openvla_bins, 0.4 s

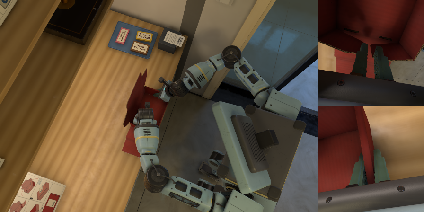R -17 -73 1683, -61 8 79, 33 -88 35, 12. L -79 115 1567, -8 33 94, 94 34 -5, 13. Base. Camera 1591, 7 -34 -94

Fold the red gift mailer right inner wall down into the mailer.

128 128 127 128 129 128 12 128 128 128 128 128 128 30 128 128 128
